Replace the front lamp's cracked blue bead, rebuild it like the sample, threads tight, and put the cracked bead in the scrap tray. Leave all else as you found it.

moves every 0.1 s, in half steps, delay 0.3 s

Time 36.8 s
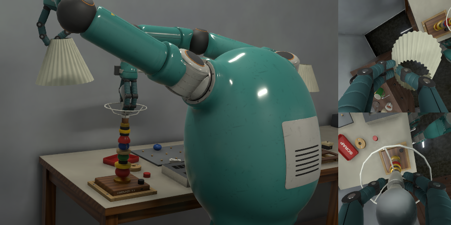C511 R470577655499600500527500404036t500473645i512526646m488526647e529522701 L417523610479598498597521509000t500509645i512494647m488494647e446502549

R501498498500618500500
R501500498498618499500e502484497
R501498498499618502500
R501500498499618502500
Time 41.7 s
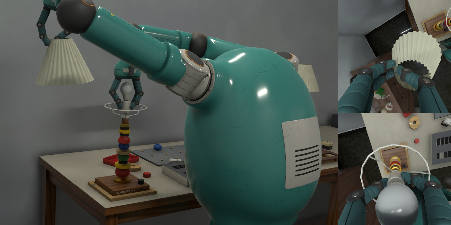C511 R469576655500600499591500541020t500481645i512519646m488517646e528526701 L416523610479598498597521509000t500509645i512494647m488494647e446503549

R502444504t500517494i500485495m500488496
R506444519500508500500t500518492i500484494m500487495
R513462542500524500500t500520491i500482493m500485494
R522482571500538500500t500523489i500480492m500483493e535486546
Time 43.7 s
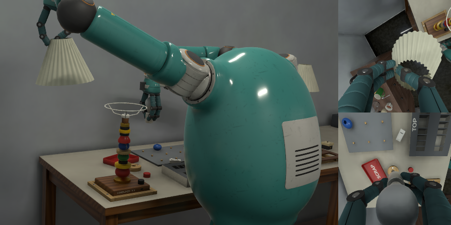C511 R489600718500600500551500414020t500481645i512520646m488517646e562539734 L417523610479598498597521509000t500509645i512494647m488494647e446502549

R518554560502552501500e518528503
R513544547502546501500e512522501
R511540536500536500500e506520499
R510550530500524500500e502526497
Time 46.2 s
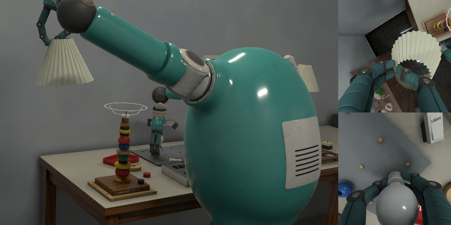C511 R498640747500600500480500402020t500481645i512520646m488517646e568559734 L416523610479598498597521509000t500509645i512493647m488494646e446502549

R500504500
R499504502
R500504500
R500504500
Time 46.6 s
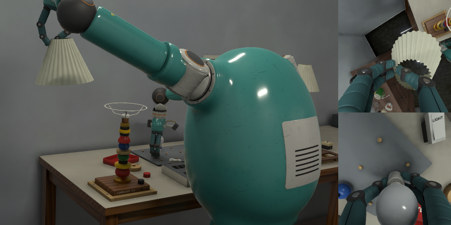C511 R498641747500600500480500402020t500481645i512520646m488517646e568560734 L416523610479598498597521509000t500509645i512493647m488494646e446502549

R500500500
hold
hold
hold
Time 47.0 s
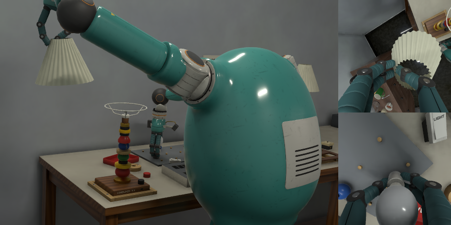C511 R498642747500600500480500402020t500481645i512519646m488517646e568560734 L417523610479598498597521509000t500509645i512493647m488494646e446502549

hold
hold
Rt500522490i500479491m500484494
Rt500511496i500490497m500492498
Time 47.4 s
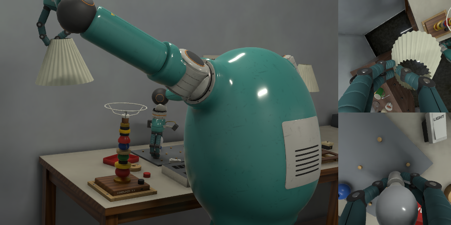C511 R498642747500600500480500402020t500481645i512519646m488517646e568560734 L416523610479598498597521509000t500509645i512493647m488494646e446502549

Rt500499500i500500501m500500501
Rt500498500i500502500m500502500
Rt500498500i500503500m500503500
Rt500497499i500504499m500504499
Rt500492500i500509500m500510500
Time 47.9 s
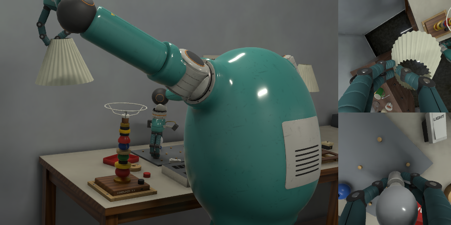C511 R498642747500600500480500402022t500480645i512520647m488518647e568560734 L416523610479598498597521509000t500509645i512493647m488494646e446502549

Rt500483500i500516500m500517500
Ri500513500
Ri500509500
Rt500496500m500505500
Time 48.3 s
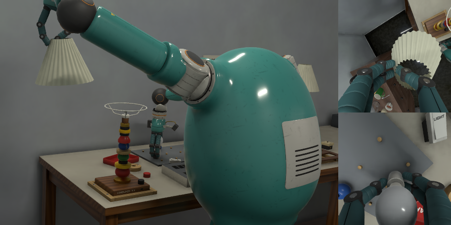C511 R498642747500600500480500402031t500476645i512525646m488523646e568560734 L416523610479598498597521509000t500509645i512493647m488494646e446502549

hold
hold
hold
R500480500
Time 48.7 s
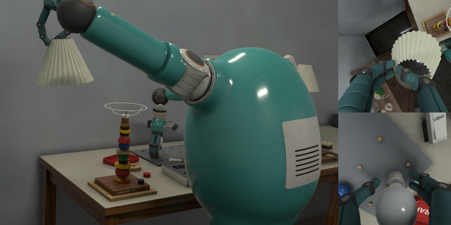C511 R498642747500600500480500402059t500461645i512538647m488538647e568560734 L416523610479598498597521509000t500509645i512493647m488494646e446502549

R501458498
R500434500
R502420501
R500412500
R501416498
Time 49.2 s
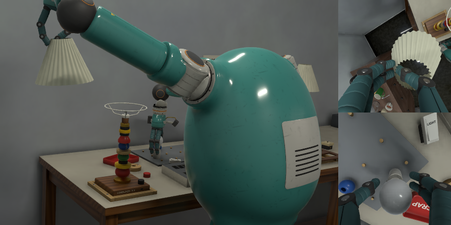C511 R498636747500600500480500402060t500461645i512538647m488538647e569558735 L416523610479598498597521509000t500509645i512493647m488494646e446502549

R503434500
R500452500
R500476500e499482502
R500492500
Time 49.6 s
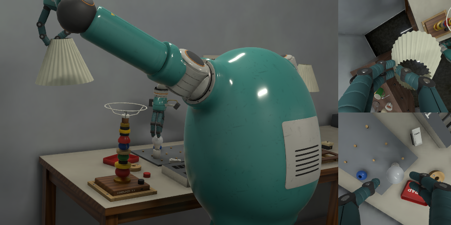C511 R498618747500600500480500402060t500461645i512538647m488538647e571549737 L416523610479598498597521509000t500509645i512493647m488494646e446502549

R500500500
hold
hold
Lt500492496i500505498m500505498
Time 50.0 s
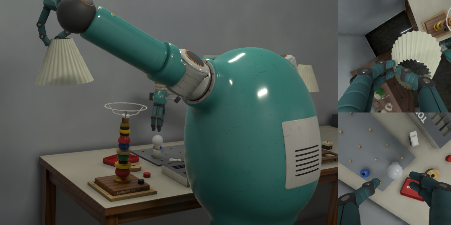C511 R498613747500600500480500402060t500461645i512538647m488538647e572545738 L416523610479598498597521509000t500509645i512493647m488494646e446503549

Rt500498501i500502501m500502501
Rt500489503i500511502m500511502
Rt500479503i500522502m500522502
Rt500471500i500527500m500527500
Rt500474498i500526498m500526498
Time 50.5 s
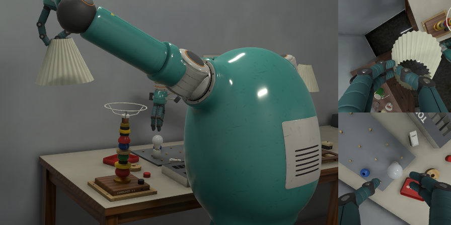C511 R498613747500600500480500402060t500461645i512538647m488538647e571545737 L417523610479598498597521509000t500508645i512493647m488494647e446502549

hold
Rt500492498i500509498
Rm500503499
hold
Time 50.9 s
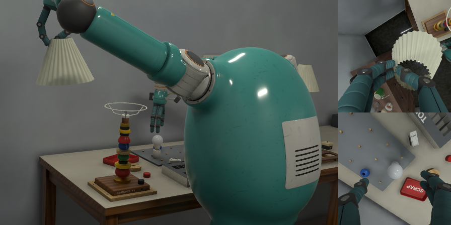C511 R498613747500600500480500402115t500432648i512565648m488565648e571545737 L417523610479598498597521509000t500508645i512493647m488494647e446503549

R499494492t500508500i500492500m500492500
R494482478500498500500t500512500i500488500m500488500
R489470462500496500500t500511500i500488500m500489500
R485462449500496500500t500509499i500489499m500490499
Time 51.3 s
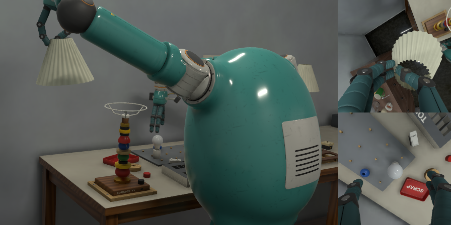C511 R498613747500600500480500402126t500425646i512574647m488574647e571545737 L416523610479598498597521509000t500508645i512493647m488494647e446503549

R483458442500494500500t500507500i500489500m500489500
R481456441500494500500t500506500i500489500m500489500
R484456441498496499500t500506500i500488500m500488500
R483456442498496499500t500507499i500488496m500489497
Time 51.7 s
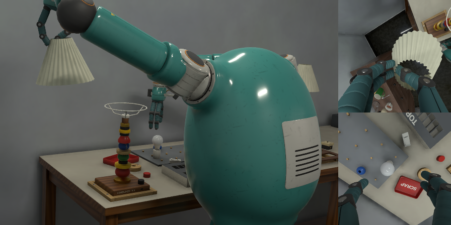C511 R496607740500600500482500402105t500438646i512560647m488560647e570542737 L417523610479598498597521509000t500508645i512493647m488494647e446502549

R483456442500494500500t500507500i500488492m500489493e476474489
R481456441500494500500t500508500i500487485m500488487e475472487
R483456442498494499500t500509498i500488488m500488487e474474485
R483458442498494499500t500509494i500490491m500489490
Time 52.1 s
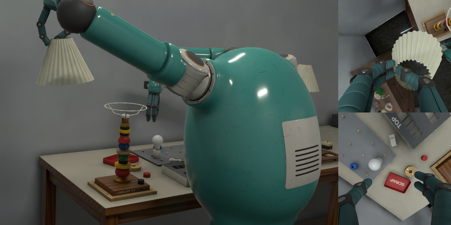C511 R492598727500600500486500401083t500446646i512545646m488546646e566538736 L417523610479598498597521509000t500508645i512493647m488494647e446502549

R483458442500496500500t500509491i500490497m500489496
R481456441500496500500t500510487i500494499m500492498
R484456441500494500500t500511489i500495500
R483456442500494500500t500510493
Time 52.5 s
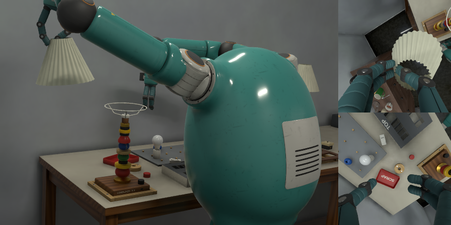C511 R488588715500600500491500400057t500456644i512530632m488531632e560532732 L417523610479598498597521509000t500508645i512493647m488494647e446502549

R483456442500494500500t500507497
R481460441500494500500t500506499m500499500
R481464439500492500500t500505500
R480468436
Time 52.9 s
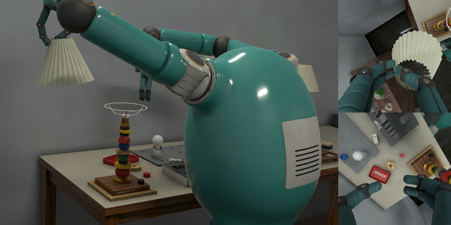C511 R484578702500600501495501400037t500469630i512523631m488523630e554527728 L417523610479598498597521509000t500508645i512493647m488494647e446502549

R480474433t500502500e466476465
R480482433
R480490430
R478496429
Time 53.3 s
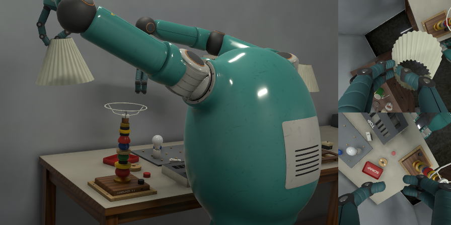C511 R480570689500600500499500400030t500476630i512523631m488523630e546523721 L416523610479598498597521509000t500508645i512493647m488494647e446502549

R478498429
R478502429
R478508432
R480516436
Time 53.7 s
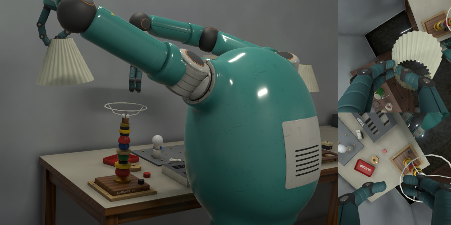C511 R475568674500600501499501400029t500476630i512523631m488522630e538520713 L417523610479598498597521509000t500508645i512493647m488494647e446502549

R486526452
R492534477e490510487
R498530493
hold
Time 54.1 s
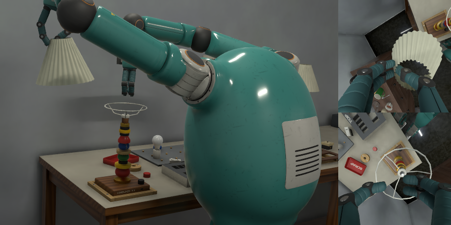C511 R471569660500600501499501400029t500476630i512523631m488522630e530520703 L417523610479598498597521509000t500508645i512493647m488494647e446502549

hold
hold
R500514500498490499500
R500528500498484499500
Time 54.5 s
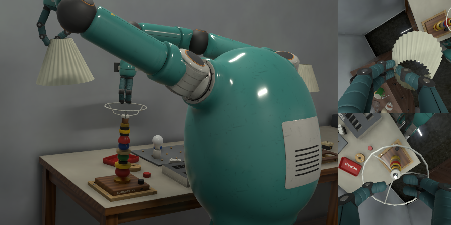C511 R470575655500600501499501400029t500476630i512523631m488522630e528522701 L416523610479598498597521509000t500508645i512493647m488494647e446502549

R500536500500486500500
R500536500502490501500
R500534500500494500500
R500528500
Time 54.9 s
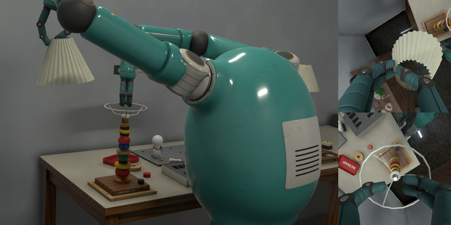C511 R470578655500600500505500400029t500476630i512523631m488522630e528524701 L417523610479598498597521509000t500508645i512493647m488494647e446502549

R500522500
R500518500
hold
R500502500
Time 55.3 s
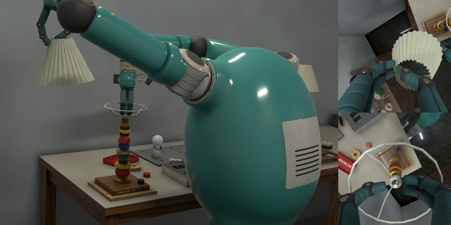C511 R470585655500600500510500401029t500476630i512523631m488522630e528529702 L417523610479598498597521509000t500508645i512493647m488494647e446502549

Rt500504500i500496500m500496500
Ri500495500m500495500
Rt500504500i500495500
Rt500503500i500495500m500495500
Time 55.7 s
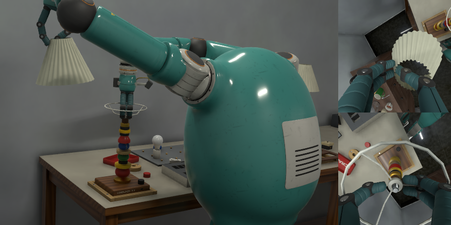C511 R470587655500600500510500401029t500476630i512523631m488522630e528530702 L416523610479598498597521509000t500508645i512493647m488494647e446502549

Rt500503500i500495500m500495500 Lt500493497i500506497
Rt500498500i500499500m500500501
Rt500500498i500499499m500500499
Rt500503497i500498498m500498498
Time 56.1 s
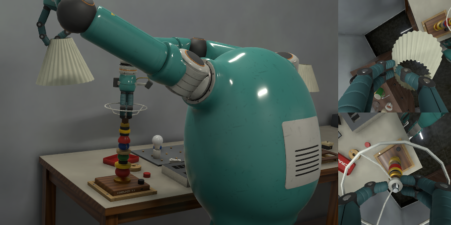C511 R470587655500600500510500401020t500480630i512518631m488518630e528530702 L416523610479598498597521509000t500508645i512493647m488494647e446502549

Rt500505497i500497498m500497498
hold
Rt500504499i500496499m500495499
R500500500
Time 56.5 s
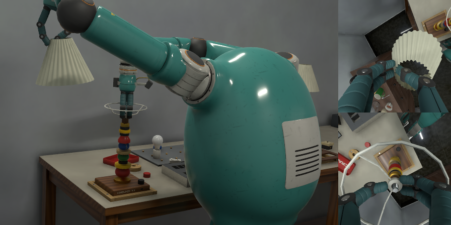C511 R470587655500600500510500401020t500479629i512517631m488517631e528530702 L416523610479598498597521509000t500508645i512494646m488494647e446502549

Rt500504499m500495498
R500498500i500495498
R500488500t500505499m500495498
R500472500
